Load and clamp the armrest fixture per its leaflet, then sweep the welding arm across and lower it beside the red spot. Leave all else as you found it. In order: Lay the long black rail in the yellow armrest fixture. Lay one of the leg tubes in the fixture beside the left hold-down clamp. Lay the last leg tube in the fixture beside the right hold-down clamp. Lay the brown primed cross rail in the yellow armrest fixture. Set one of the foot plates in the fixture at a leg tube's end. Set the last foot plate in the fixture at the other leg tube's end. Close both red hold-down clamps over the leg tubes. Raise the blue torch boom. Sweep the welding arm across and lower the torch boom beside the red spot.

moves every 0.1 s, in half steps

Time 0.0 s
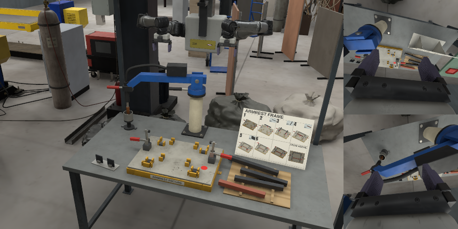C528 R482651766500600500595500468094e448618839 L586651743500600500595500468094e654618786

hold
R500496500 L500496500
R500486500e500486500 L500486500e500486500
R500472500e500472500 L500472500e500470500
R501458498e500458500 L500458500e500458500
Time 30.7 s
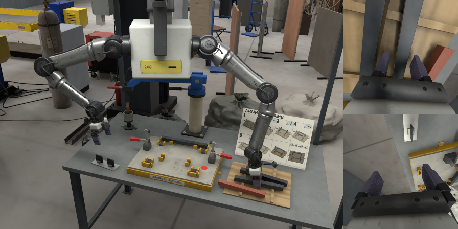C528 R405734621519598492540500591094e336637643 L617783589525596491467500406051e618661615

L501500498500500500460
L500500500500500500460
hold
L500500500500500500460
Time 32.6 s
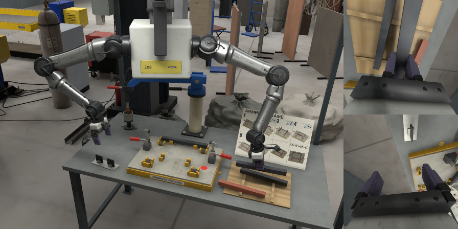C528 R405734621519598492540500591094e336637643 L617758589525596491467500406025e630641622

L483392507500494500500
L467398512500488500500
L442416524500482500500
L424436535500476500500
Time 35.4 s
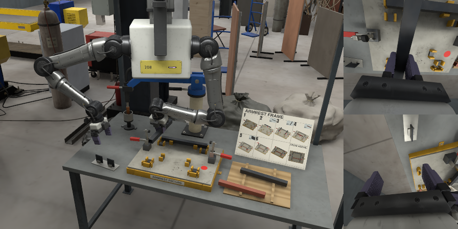C528 R405734621519598492540500591094e336637643 L481737648511596525591500460025e559703630

L448556523499482502500e461510527
L466562514500488500500
L480564508500494500500
L489564503
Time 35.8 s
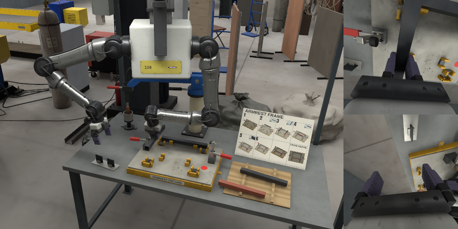C528 R405734621519598492540500591094e336637643 L475748651509596525594500467025e552704635

L497562501499498502500
L500558500
L501546498
L501532498
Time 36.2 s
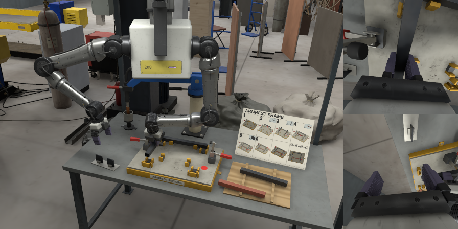C528 R405734621519598492540500591094e336637643 L474761651508597525595500468025e551704636

L501514498
L501504498
hold
L500498500
L500498500
L498504499
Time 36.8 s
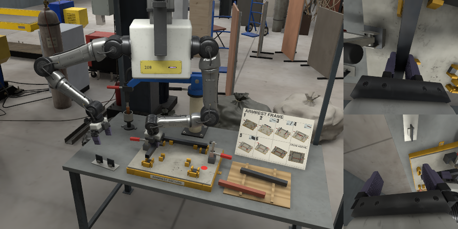C528 R405734621519598492540500591094e336637643 L474763651508597525595500468025e551704637

L499512497
L499516497
L499518497499500497500
L498518499e492500494
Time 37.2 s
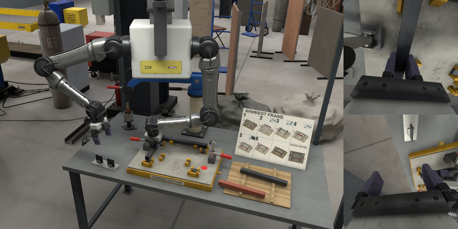C528 R405734621519598492540500591094e336637643 L474766651509597524595500468025e550704637

L499516502500500500500
L502514501
L503514504
L501512507
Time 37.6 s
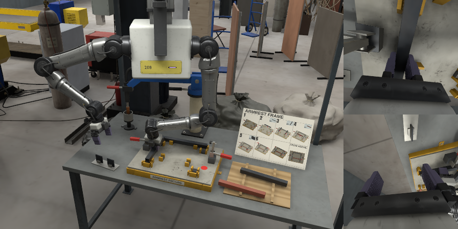C528 R405734621519598492540500591094e336637643 L474770651509597524595500468025e549704636

L501510507
L502508505
L501508503
L501506503
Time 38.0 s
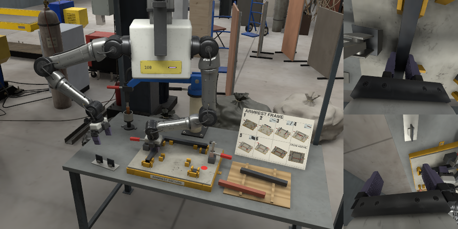C528 R405734621519598492540500591094e336637643 L474772652509597524595500468025e549705637

hold
hold
L501500503500500500516
hold
hold
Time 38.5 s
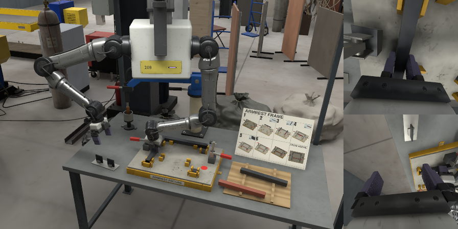C528 R405734621519598492540500591094e336637643 L474772652509597525595500468033e549705637

hold
L500500500
hold
L500498500
L500486500
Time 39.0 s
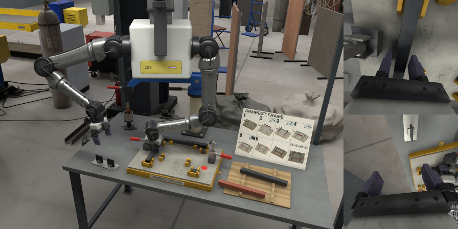C528 R405734621519598492540500591094e336637643 L474772652509597525595500468041e549705637

L503472499
L510456494500504500500
L526446484501508498510
L554454465503518499500e550490460
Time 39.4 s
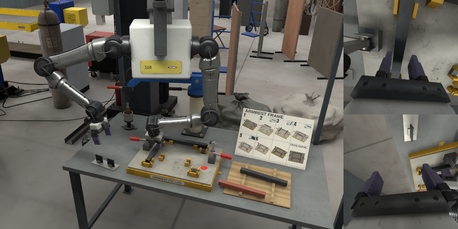C528 R405734621519598492540500591094e336637643 L476764651509596525594500465041e553704636

L583470448504528497500e570482444
L601484440506534497500e577476438
L604494439506534497500e578470441
L602498438506534497500
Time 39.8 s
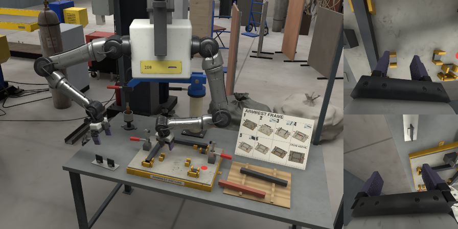C528 R405734621519598492540500591094e336637643 L492759641515596525586500448051e568700624

L603500436505534494500
L603500436505534494500
L602500438505534494500
L604500439505534494500
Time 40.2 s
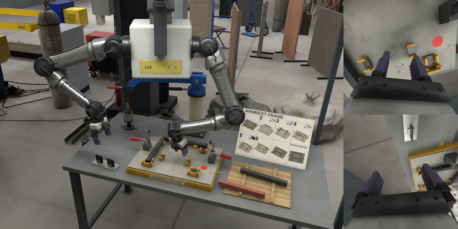C528 R405734621519598492540500591094e336637643 L516759627526594524568500427051e582691614

L604500439505536496500
L604498443505536496500e561448464
L606498447504534493500e560446470
L609498450504534493500e559446481
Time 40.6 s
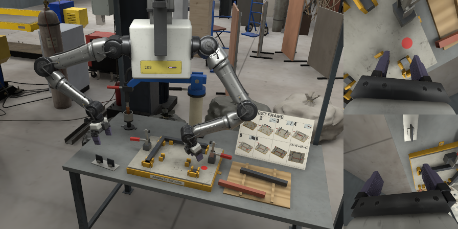C528 R405734621519598492540500591094e336637643 L538759615534592519548500412051e595681608

L611500456504534493500e559444490
L615500460501536494500e556444495
L615498465501536494500
L616498472502536492500
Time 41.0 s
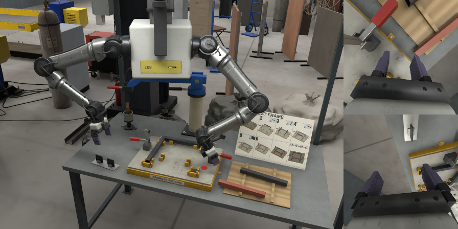C528 R405734621519598492540500591094e336637643 L561759606542590511524500403051e607669607

L616498476502534492500
L616498481501534494500
L618498484499534493500
L619498487499534493500e544448525
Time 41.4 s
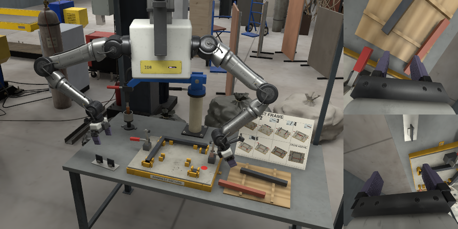C528 R405734621519598492540500591094e336637643 L582759602547588502502501400051e618658611

L616498488499534493500e539448525
L616498488498534495500e535452527
L616500488498534495500
L614500489499532493500
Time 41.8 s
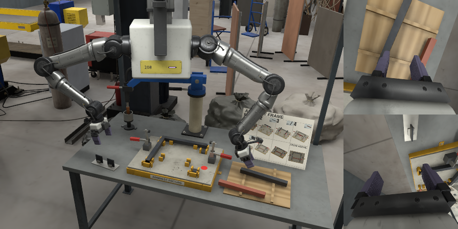C528 R405734621519598492540500591094e336637643 L607759600550586489478500402051e625648616

L609502489499532493500
L598508490498530495500
L582516493497524496500
L554522496496516498500
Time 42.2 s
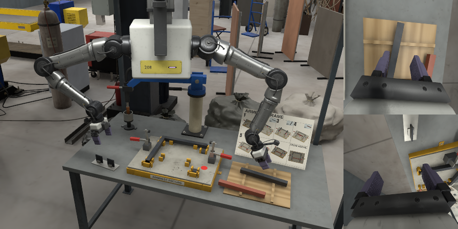C528 R405734621519598492540500591094e336637643 L630760597550583476456501410051e629644621

L526524498498508499500
L505516498
hold
hold
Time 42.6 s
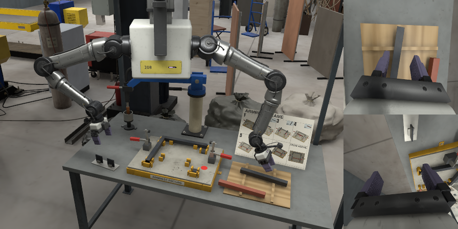C528 R405734621519598492540500591094e336637643 L633764597549583474452500412051e628646621

L503500499
hold
L500500500
hold
L496506503501500503500
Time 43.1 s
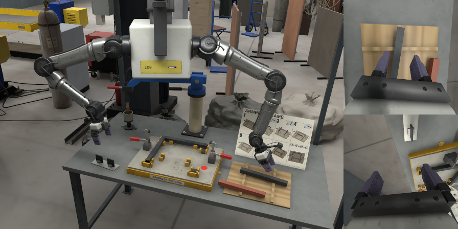C528 R405734621519598492540500591094e336637643 L634764597549583474452500412051e628646621

L493514505505500507500
L488526510508500515500
L482536513511500522500
L479544519515500528500e489516483
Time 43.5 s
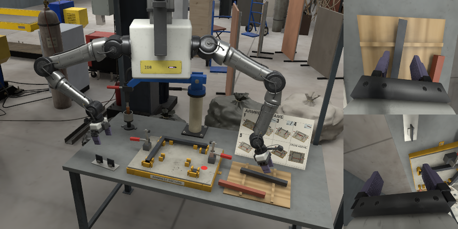C528 R405734621519598492540500591094e336637643 L632769599541588478452500412051e627648620

L474550520516500531500
L480550517512500524500
L484550514509500518500
L491542509506500510500
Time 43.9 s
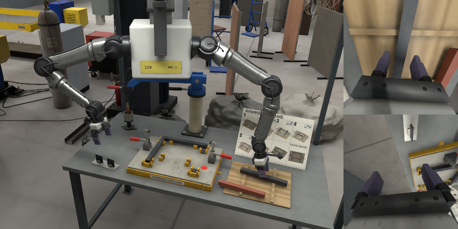C528 R405734621519598492540500591094e336637643 L627779602525596486452500412051e623654617

L496532503
hold
L500506500500500500500
hold
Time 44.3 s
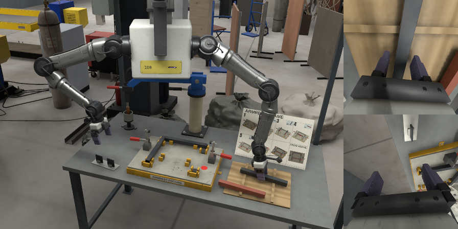C528 R405734621519598492540500591094e336637643 L627783602523596488452500412051e621657616

L500500500500500500460
L500500500500500500460
L500500500500500500460
L500500500500500500460
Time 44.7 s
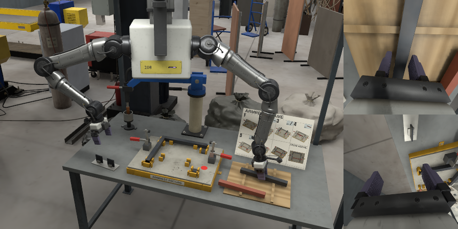C528 R405734621519598492540500591094e336637643 L627783602523596488452500412042e620658616

L500500500500500500463
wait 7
L503500499
hold
hold
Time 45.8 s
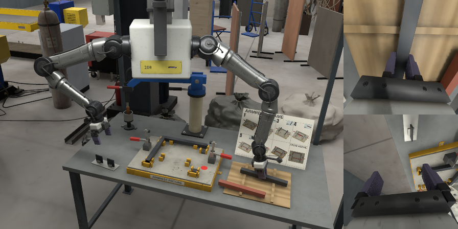C528 R405734621519598492540500591094e336637643 L627783602523596488452500412025e620657616

hold
L501486498
L501470498
L503448499
L502428501
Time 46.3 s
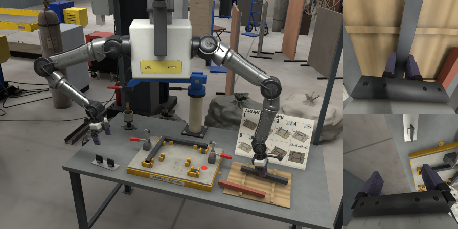C528 R405734621519598492540500591094e336637643 L627778602523596488452500412025e624652617

L502408501
L501394498e546408542
L500386500
L495384502500496500500
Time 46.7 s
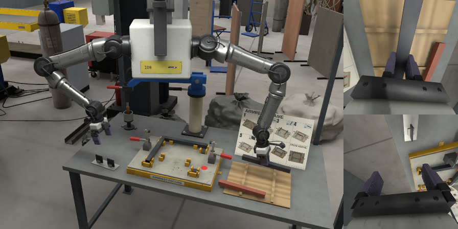C528 R405734621519598492540500591094e336637643 L627757602524596488452500412025e633634625

L478390507499488502500
L461400509499478502500
L447424515500470500500
L437446517500464500500
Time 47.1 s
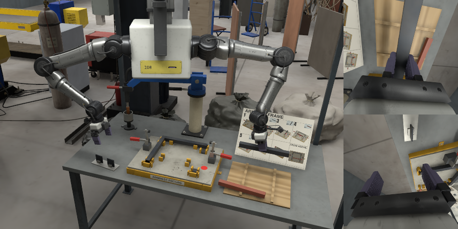C528 R405734621519598492540500591094e336637643 L620737605525596491465500406025e637621637

L432468519500462500500
L433482522500460500500
L433494522500462500500
L431498521500462500500
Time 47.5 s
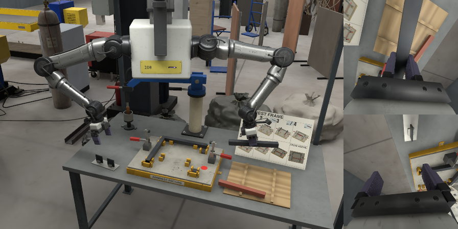C528 R405734621519598492540500591094e336637643 L608732608526596497490500401025e636622635

L432498519500462500500
L432498519502462501500
L434498520501462503500
L431498521500462500500e485534459
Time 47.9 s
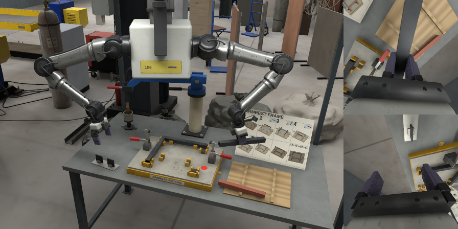C528 R405734621519598492540500591094e336637643 L592732613525597506521500402025e634629628

L431498521500462500500
L430498518500462500500
L433500522500460500500
L431500521500460500500
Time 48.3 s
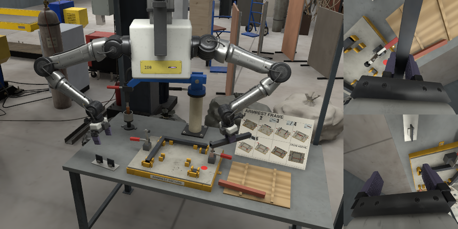C528 R405734621519598492540500591094e336637643 L579732617524596512544500410025e631637620

L431498521500462500500
L431498521500462500500
L431498521500462500500
L431500521502462501500
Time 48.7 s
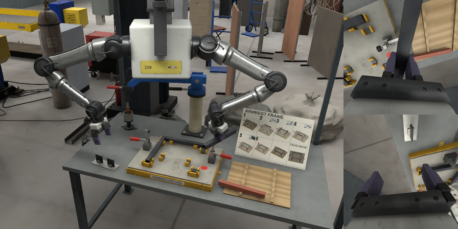C528 R405734621519598492540500591094e336637643 L563732622519596518570500428025e625647615

L432504519499462502500e466546474
L432512519500462500500e463552476
L432524519500462500500e458558485
L434538520502464501500
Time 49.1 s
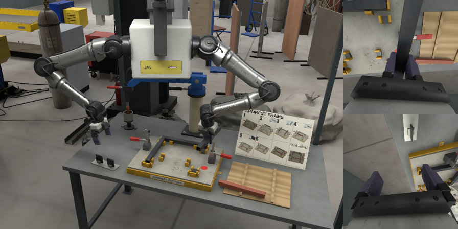C528 R405734621519598492540500591094e336637643 L549735626513596523587500450025e618658610

L445552515499470502500
L459562510500478500500
L474566507500486500500
L485566503500492500500
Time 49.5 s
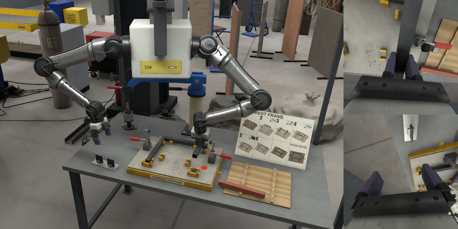C528 R405734621519598492540500591094e336637643 L540748628509596525594500466025e610669611

L496562500e478526500
L500558500e479522498
L500546500e484516501
L500532500e487512503
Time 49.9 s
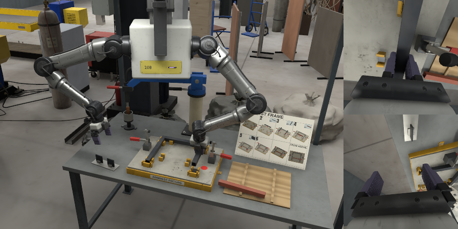C528 R405734621519598492540500591094e336637643 L539760629509596525595500467025e605674611

L500516500e493506501
L501504498e498502499
Le501500498
hold
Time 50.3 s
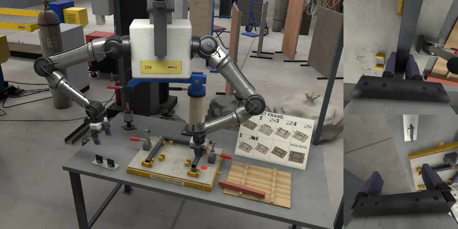C528 R405734621519598492540500591094e336637643 L539763628509596525595500467025e604675611

L500498500
L500504500
L500512500500498500500
L500518500
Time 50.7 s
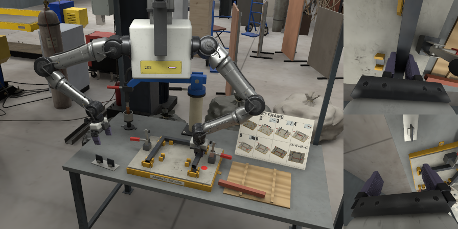C528 R405734621519598492540500591094e336637643 L539764629509596525595500468025e604676612

L500518500
L500518500
L502518501
L501516503
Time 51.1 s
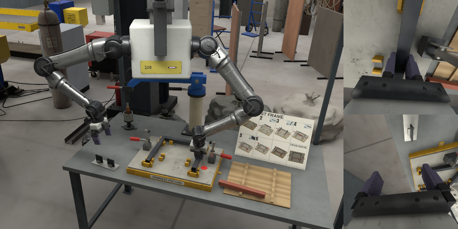C528 R405734621519598492540500591094e336637643 L539768629508597525595500468025e602677612

L503514504
L502512505
L503510506
L503508504
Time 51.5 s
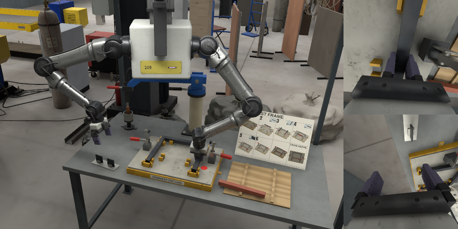C528 R405734621519598492540500591094e336637643 L539771630508597525595500468025e601678613

L503508504
hold
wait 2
L503502504500500500516
hold
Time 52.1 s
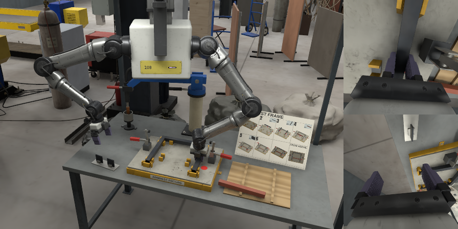C528 R405734621519598492540500591094e336637643 L540773630508596525595500468025e601679613

L503500504
hold
hold
hold
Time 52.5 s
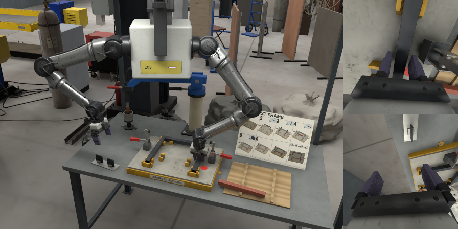C528 R405734621519598492540500591094e336637643 L540773630508596525595500468041e601679613

L500494500
L500482500
L501464498
L503444495500502500500e522474489
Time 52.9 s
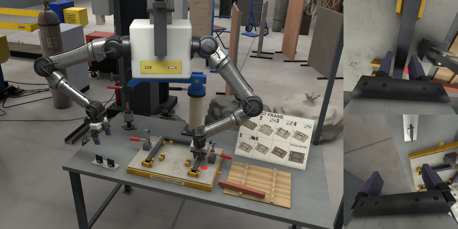C528 R405734621519598492540500591094e336637643 L540769630508596525595500468041e603677613

L513430489503510499500e528464481
L526428475504522497500e532454474
L538438466506530497510
L543458459506536497500
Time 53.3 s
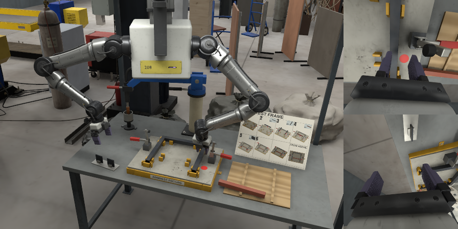C528 R405734621519598492540500591094e336637643 L544755626513596526590500456041e609669609

L546476459506538497500
L546486459507538495500
L546490459507538495500
L545494456505538494500
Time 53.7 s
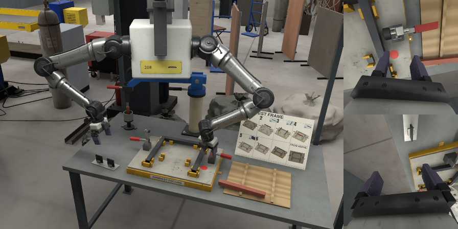C528 R405734621519598492540500591094e336637643 L553751618521594526577500436051e611662604

L544498458505536494500
L544500458505536494500
L546500459504538493500e503476477
L545500456503538495500
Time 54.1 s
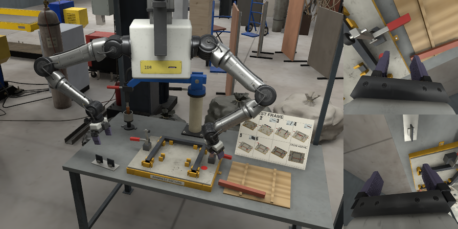C528 R405734621519598492540500591094e336637643 L562751609531592522557500418051e612657600

L545500456503538495500
L545498456504536493500
L544498458502536492500
L543500455502538492500
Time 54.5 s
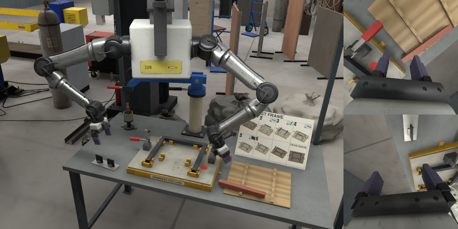C528 R405734621519598492540500591094e336637643 L571751600540590515533500406051e613653597

L545500456502538492500
L543498455501538494500e510486503
L543500455499536493500e512490511
L544502458499536493500e511492510
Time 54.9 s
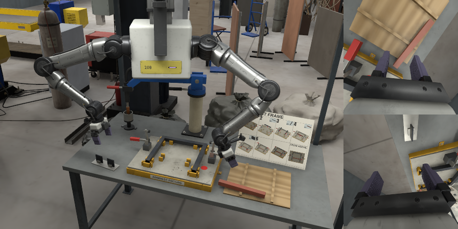C528 R405734621519598492540500591094e336637643 L582751590548588502503500400051e615650597

L543504455499538493500e512494515
L543506455499538493500e511494513
L543512457497538492500
L542520454497536492500
